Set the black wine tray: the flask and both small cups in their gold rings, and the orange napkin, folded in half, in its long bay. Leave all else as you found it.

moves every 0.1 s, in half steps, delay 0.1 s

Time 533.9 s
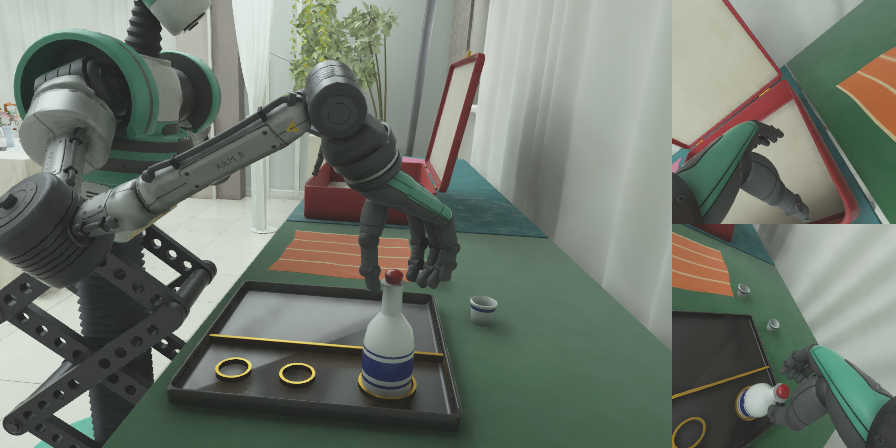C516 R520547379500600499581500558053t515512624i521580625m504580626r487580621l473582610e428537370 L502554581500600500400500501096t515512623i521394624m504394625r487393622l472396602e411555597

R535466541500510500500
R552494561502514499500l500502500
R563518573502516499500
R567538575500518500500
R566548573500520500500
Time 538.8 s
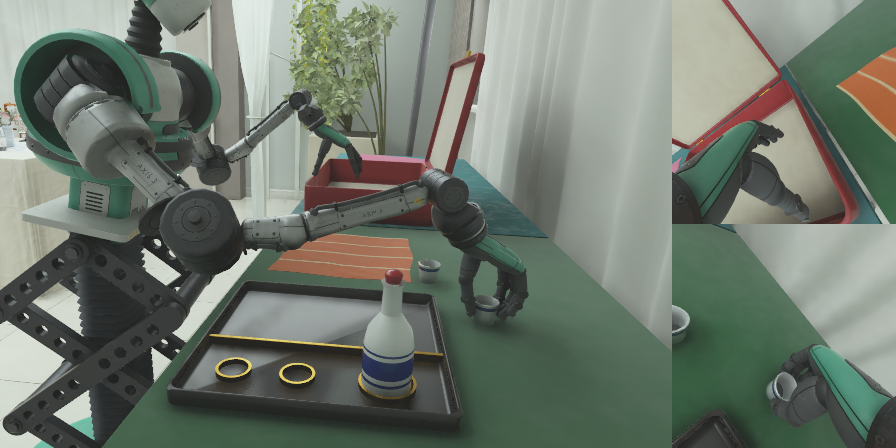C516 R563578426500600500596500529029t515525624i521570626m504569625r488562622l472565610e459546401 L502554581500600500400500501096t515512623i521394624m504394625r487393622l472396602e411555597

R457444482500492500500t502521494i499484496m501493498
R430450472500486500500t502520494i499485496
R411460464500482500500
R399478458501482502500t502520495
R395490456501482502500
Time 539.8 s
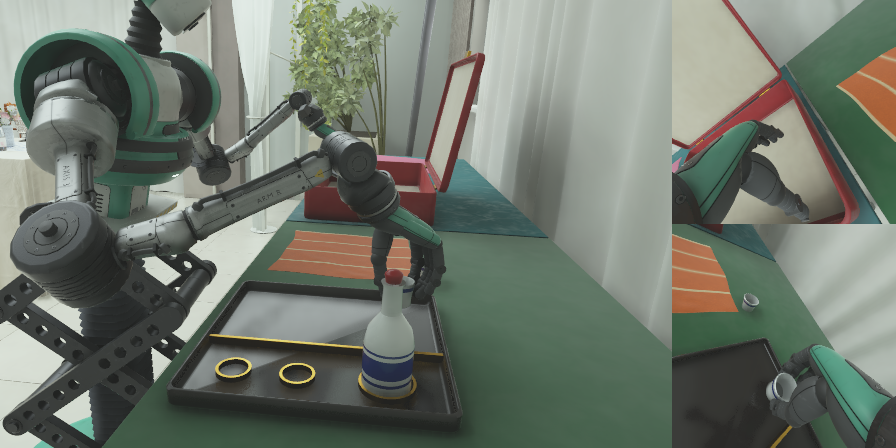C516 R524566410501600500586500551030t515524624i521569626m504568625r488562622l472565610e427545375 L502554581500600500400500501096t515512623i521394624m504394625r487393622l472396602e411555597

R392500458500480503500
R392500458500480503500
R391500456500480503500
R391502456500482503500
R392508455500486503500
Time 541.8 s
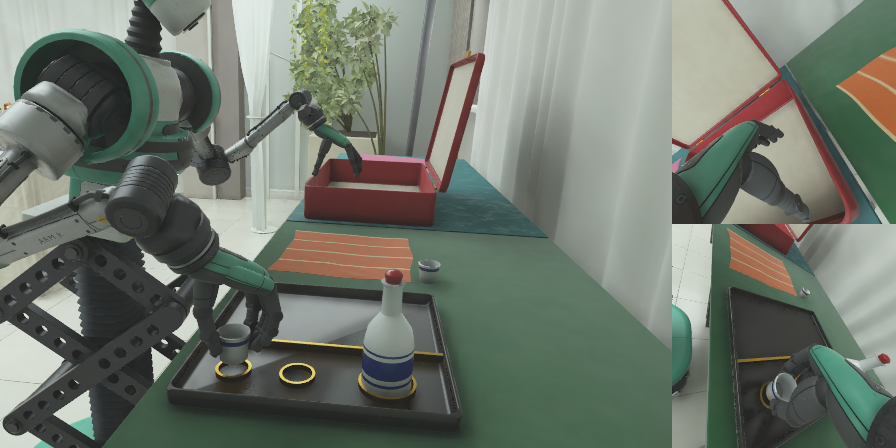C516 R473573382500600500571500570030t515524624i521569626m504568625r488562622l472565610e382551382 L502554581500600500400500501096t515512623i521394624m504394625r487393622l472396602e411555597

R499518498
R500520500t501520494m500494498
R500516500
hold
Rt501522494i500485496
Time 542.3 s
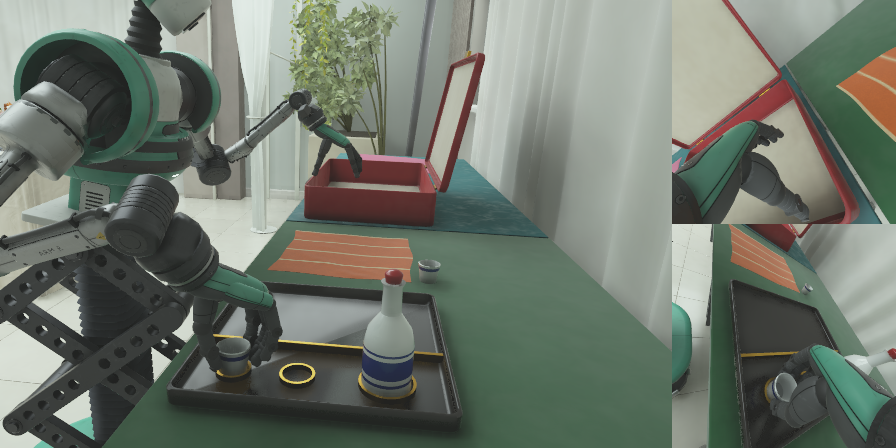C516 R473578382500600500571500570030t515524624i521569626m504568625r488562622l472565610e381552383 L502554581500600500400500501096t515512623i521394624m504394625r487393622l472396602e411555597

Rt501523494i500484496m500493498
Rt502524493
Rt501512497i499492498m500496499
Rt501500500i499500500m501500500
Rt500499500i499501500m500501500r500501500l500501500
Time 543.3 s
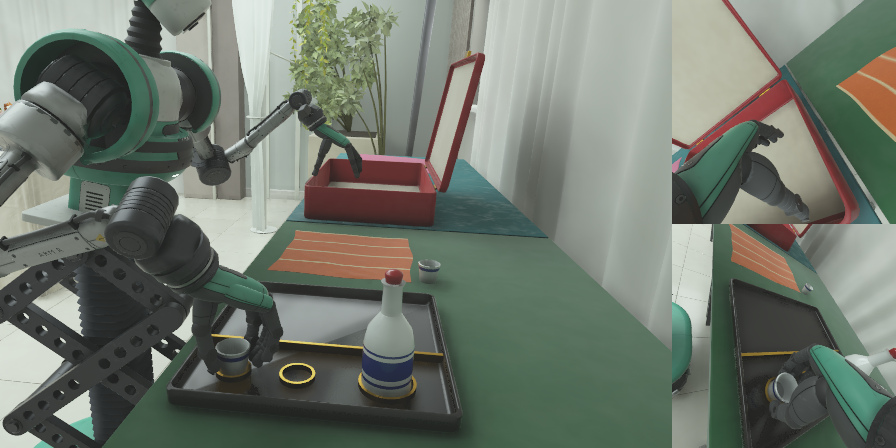C516 R473578382500600500571500570036t515521624i521572626m504571625r487565622l472568610e381552383 L502554581500600500400500501096t515512623i521394624m504394625r487393622l472396602e411555597

Rr500509500
Rr500505500
Ri500500499
hold
hold
hold
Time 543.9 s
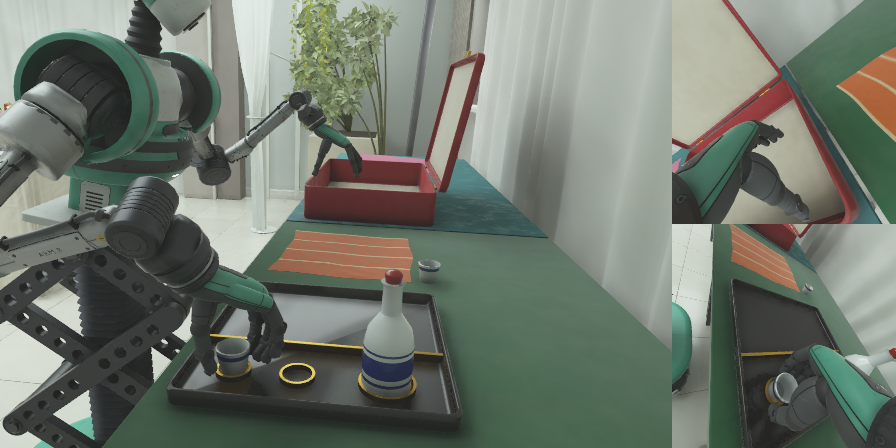C516 R473578382500600500571500570045t515517624i521577625m504576625r487577622l472579610e381552383 L502554581500600500400500501096t515512623i521394624m504394625r487393622l472396602e411555597

R500480500t500497500i500503500m500503500r500503500l500503500
R502460503500498500500t500493500i500506500m500507500r500507500l500506500
R512446513500494500500
R527446530502490499500l500503500
R547452550502482499500
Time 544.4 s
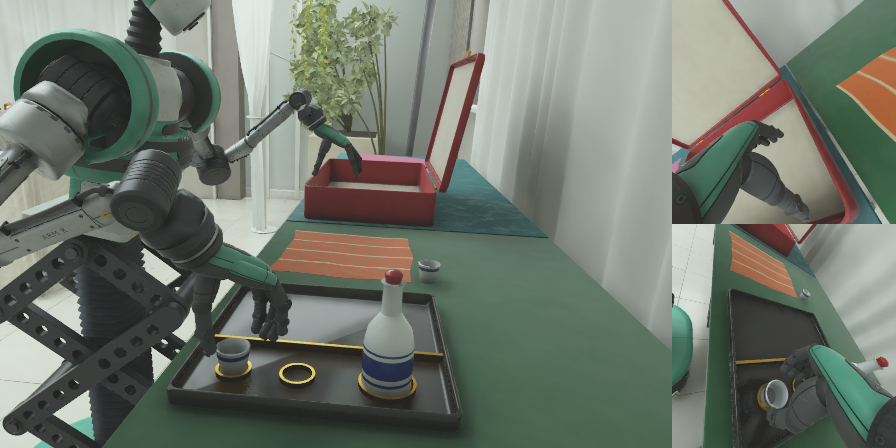C516 R474570384500600500569500572056t515511624i521582625m504582625r487583622l472585610e383551381 L502554581500600500400500501096t515512623i521394624m504394625r487393622l472396602e411555597

R563464568500476500500
R571478579500472500500
R574490584502472499500
R576496586502472499500
R574498584502472499500
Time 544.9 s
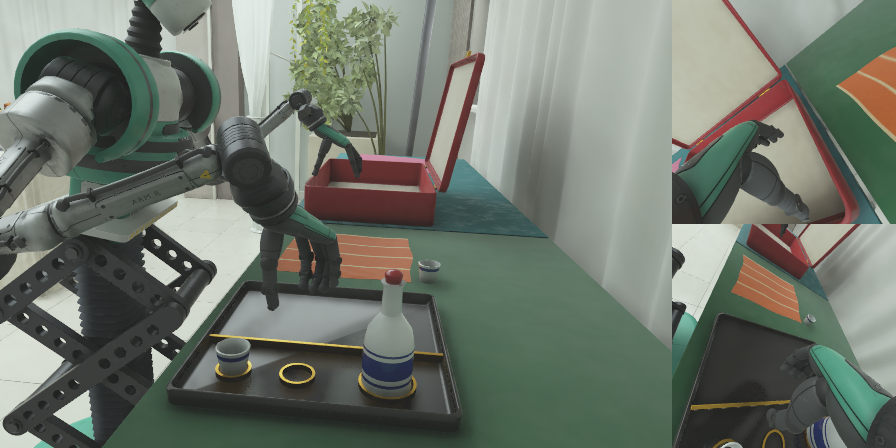C516 R490564402499600500552501586058t515510624i521583625m504583625r487584622l472586610e400542370 L502554581500600500400500501096t515512623i521394624m504394625r487393622l472396602e411555597

R569500576500474497500e593466488
R567502570502476496500e596512519
R567502575503476498500e602542544
R572500581502474499500e611544560
R574498584502472499500
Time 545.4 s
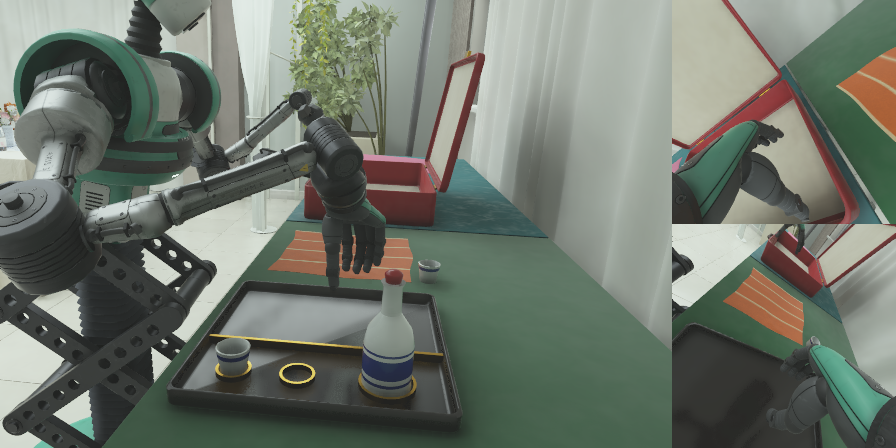C516 R507564421499600500531500595058t515510624i521583625m504583625r487584622l472586610e425539370 L502554581500600500400500501096t515512623i521394624m504394625r487393622l472396602e411555597

R574500587502472499500
R574500587502472499500
R573500585500472497500
R573498585500472497500
R572500584500472497500
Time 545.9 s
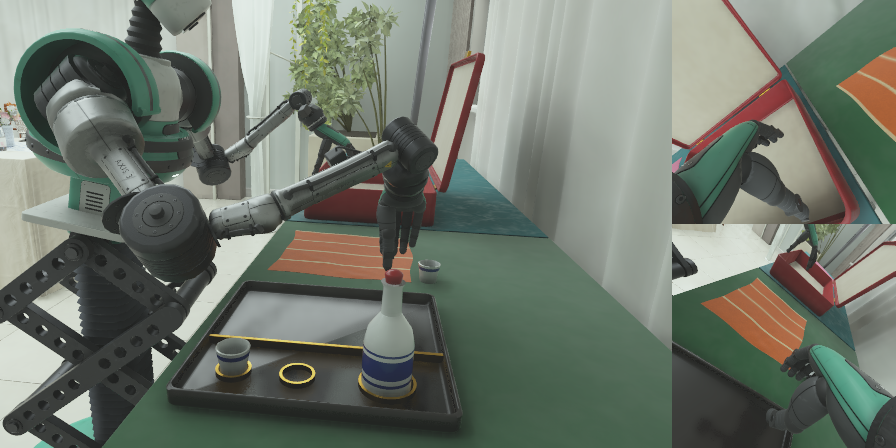C516 R526564443500600500506500600058t515510624i521583625m504583625r487584622l472586610e452543389 L502554581500600500400500501096t515512623i521394624m504394625r487393622l472396602e411555597

R573502583500476500500
R573508583500480500500
R567512577500488497500
R557516567500494497500
R539514543
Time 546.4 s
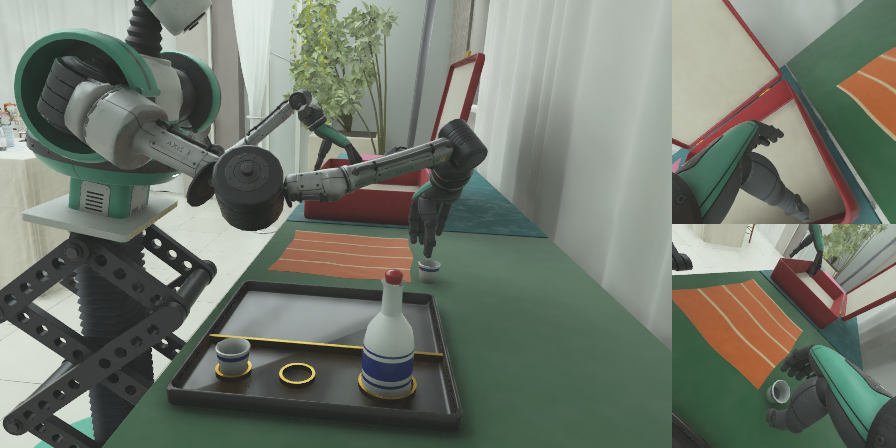C516 R544565463500600500488500599058t515510624i521583625m504583625r487584622l472586610e472533414 L502554581500600500400500501096t515512623i521394624m504394625r487393622l472396602e411555597

R519506519
hold
hold
hold
R500504500t500501500i500499500m500499500r500499500
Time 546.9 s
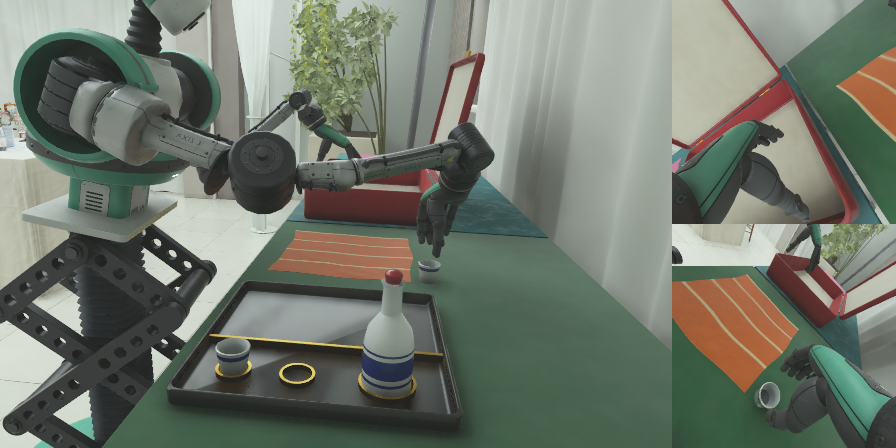C516 R548566467500600500488500599058t515510624i521583625m504583625r487584622l472586610e475529421 L502554581500600500400500501096t515512623i521394624m504394625r487393622l472396602e411555597

R500518500
R500532500
R500540500
R500540500
R500538500
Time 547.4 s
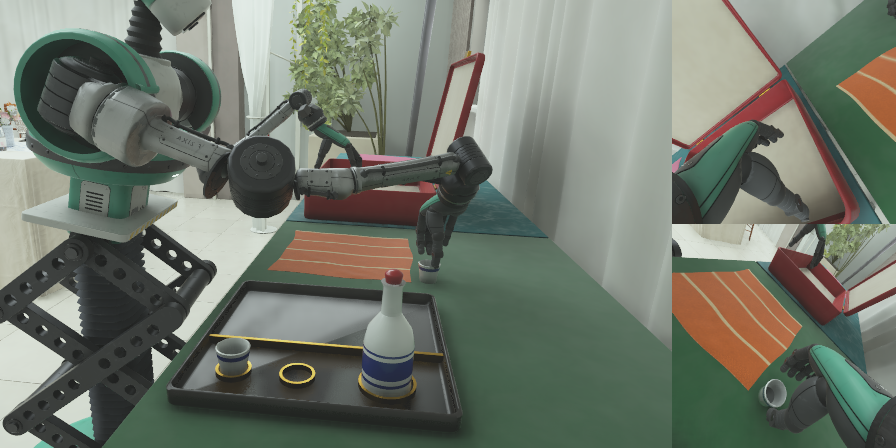C516 R548573467500600500488500599056t515511624i521582625m504582625r487583622l472586610e475530422 L502554581500600500400500501096t515512623i521394624m504394625r487393622l472396602e411555597

R500532500
R500520500
hold
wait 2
Rt500506500i500494500m500495500r500494500l500496500
Rt500512500i500489500m500489500r500489500l500490500
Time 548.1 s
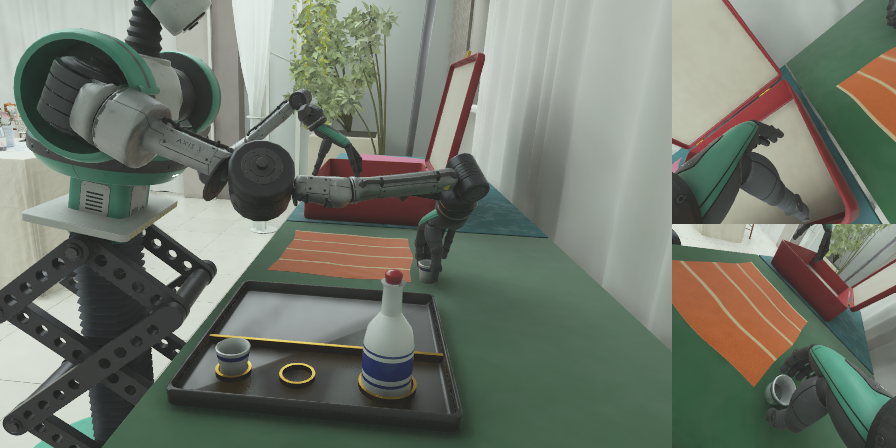C516 R548578467500600500488500599056t515511624i521582625m504582625r487583622l472586610e474532423 L502554581500600500400500501096t515512623i521394624m504394625r487393622l472396602e411555597

Rt500512500i500488500m500488500r500488500l500490499
Rt500511500i500489500m500488500r500489500l500491499
Rt501501500i500499500m501500500r500495500l500493500
Rt501511498i500495499m500500499r500497500
Rt502522494i500490497m500498498
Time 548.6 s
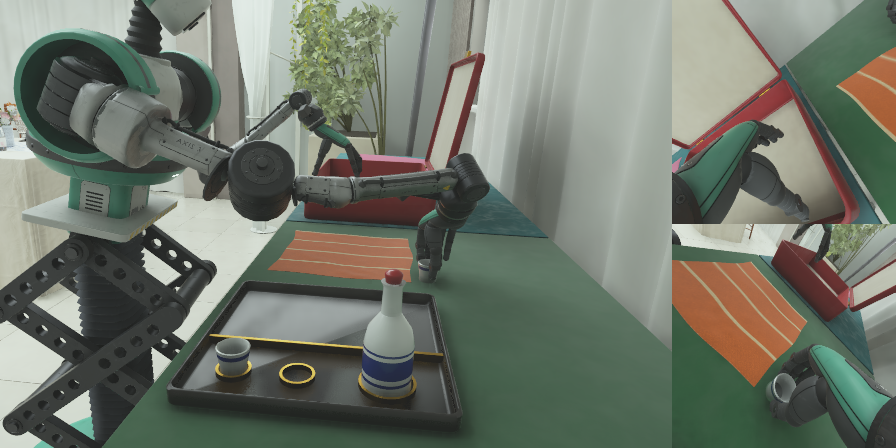C516 R548578467500600500488500599033t515522625i521570626m504569625r487568622l472572609e474532423 L502554581500600500400500501096t515512623i521394624m504394625r487393622l472396602e411555597

Rt502526492i499487496m500494498
Rt503523493i499485496
Rt503524492i499481495m501491498r500497500l500497500
hold
hold
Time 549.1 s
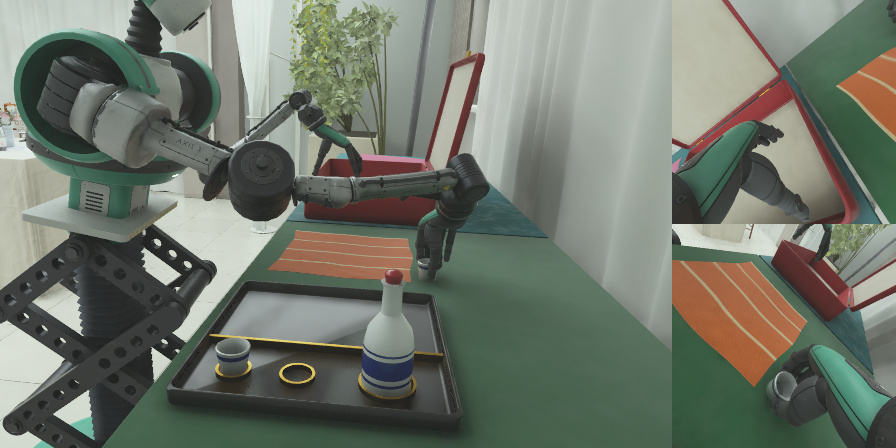C516 R548578467500600500488500599030t515526624i521572625m504570625r487567622l472569610e474532423 L502554581500600500400500501096t515512623i521394624m504394625r487393622l472396602e411555597

hold
R498480497
R493460490500502500500
R480446470500506500500
R464448447500510500500
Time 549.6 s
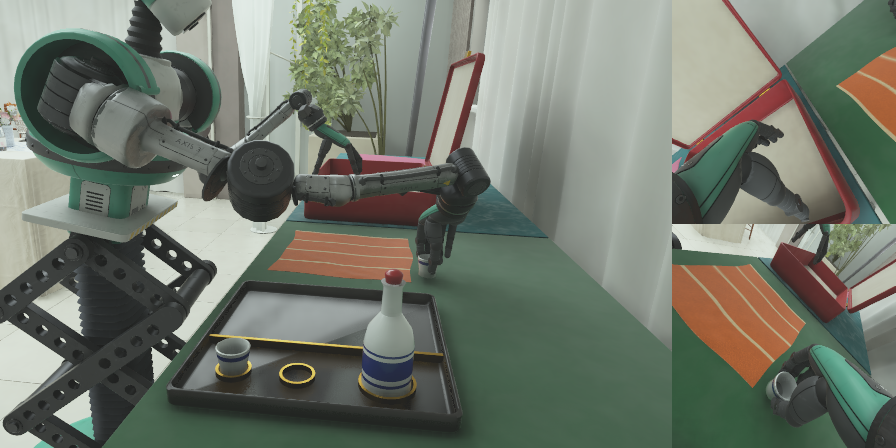C516 R548575467500600500489500599029t515526624i521571625m504570625r487564622l472567610e474532422 L502554581500600500400500501096t515512623i521394624m504394625r487393622l472396602e411555597

R448458426500514500500
R440470415501516502500e444532400
R435486409501516502500
R433494405501516502500
R433498405500516503500
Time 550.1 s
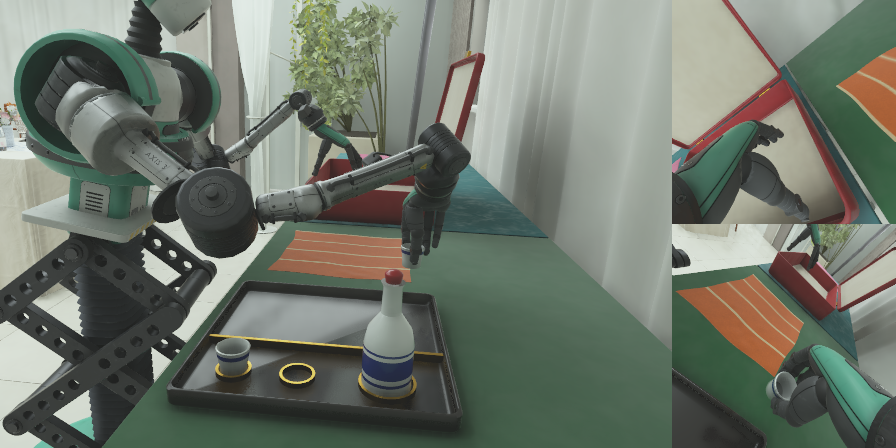C516 R535566449501600500501500600029t515526624i521571625m504570625r487564622l472567610e462540399 L502555581500600500400500501096t515512623i521394624m504394625r487393622l472396602e411555597

R433498405500518503500
R433500405500516500500
R432500404500516500500
R433500405498516501500
R433500405500516503500
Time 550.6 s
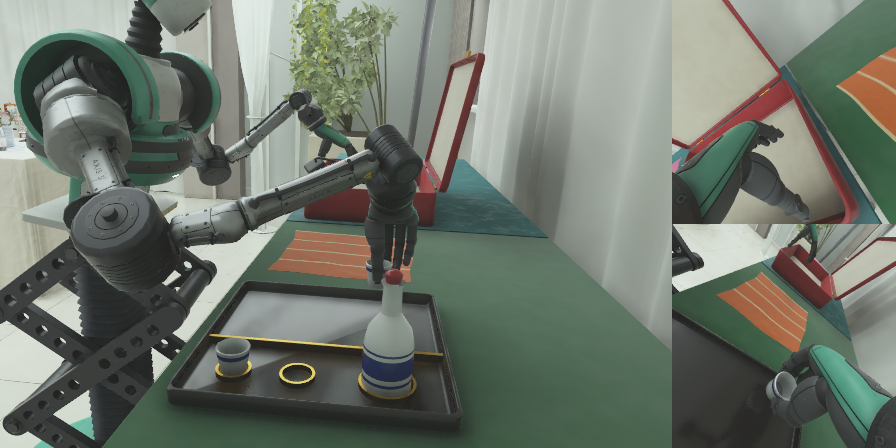C516 R518566425501600500515500599029t515526624i521571625m504570625r487564622l472567610e441542379 L502554581500600500400500501096t515512623i521394624m504394625r487393622l472396602e411555597

R433500405500516503500
R433500405501516502500
R434504407500514500500
R435510411498510501500
R443518423498506501500
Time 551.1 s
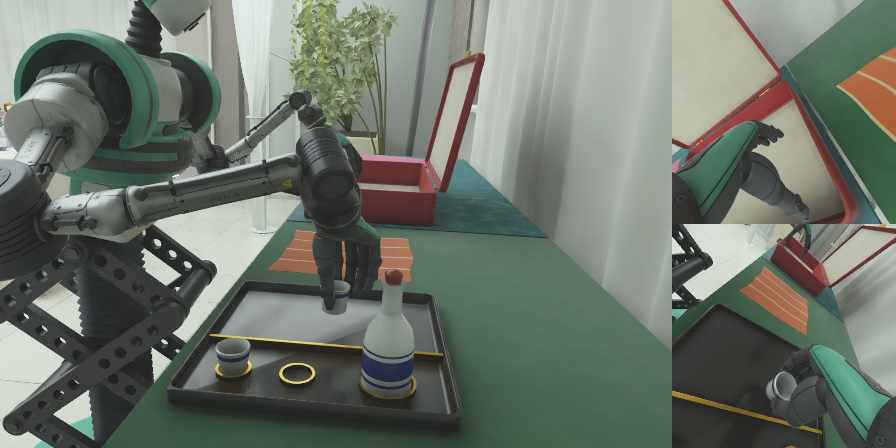C516 R501566401501600501529499596029t515526624i521571625m504570625r487564622l472567610e416532365 L502554581500600500400500501096t515512623i521394624m504394625r487393622l472396602e411555597

R453522436
R470518460500502503500
hold
hold
hold
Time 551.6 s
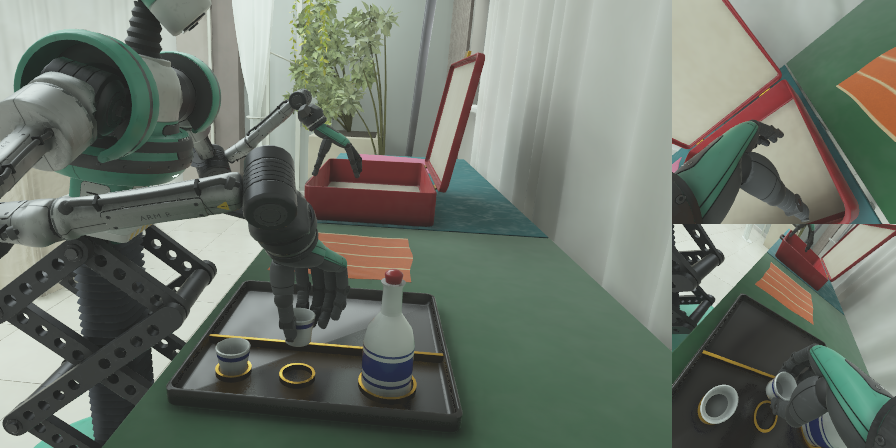C516 R492570388500600500532499595029t515526624i521571625m504570625r487564622l472567610e405534365 L502554581500600500400500501096t515512623i521394624m504394625r487393622l472396602e411555597

R501502482
R502504466
R503512463
R503520470
R502520479
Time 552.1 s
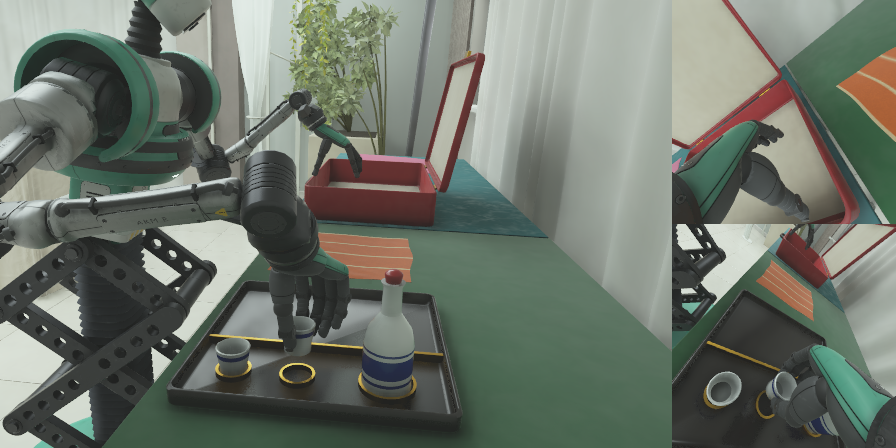C516 R492571383500600500532500595029t515526624i521571625m504570625r487564622l472567610e406533365 L502554581500600500400500501096t515512623i521394624m504394625r487393622l472396602e411555597

R501516487
R500516493
R499518498
R500518500
R500518500
